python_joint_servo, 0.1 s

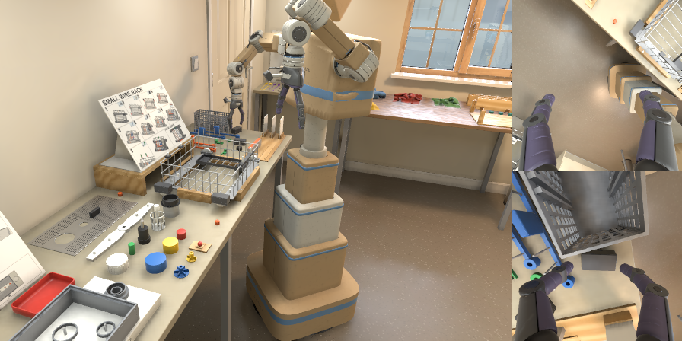R joints 94 89 -136 106 -49 -10 -109, 192 -531 52, 0 1 -100, -86 -52 0, 71, tips 0 -44 146, 0 44 147. L joints 129 -12 104 93 84 38 -79, 369 420 397, 0 0 -100, 0 -100 0, 126, tips 0 75 146, 0 -74 147. Torso joints 646. Base. Camera 880 1358 725, -36 -83 -43, -92 38 3
right.servo_j([1.634, 1.560, -2.367, 1.846, -0.850, -0.179, -1.897])
right.gripper.move(0.071)
right.move_thumb(0.000, -0.044, 0.146)
right.move_index(0.000, 0.044, 0.147)
left.servo_j([2.260, -0.215, 1.809, 1.631, 1.460, 0.662, -1.371])
left.gripper.move(0.126)
left.move_thumb(0.000, 0.075, 0.146)
left.move_index(0.000, -0.074, 0.147)
torso.move(0.646)
base.move(0.000, 0.000, 0.000)

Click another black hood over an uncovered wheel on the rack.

right.servo_j([1.624, 1.553, -2.373, 1.843, -0.832, -0.180, -1.896])
right.move_thumb(0.000, -0.045, 0.146)
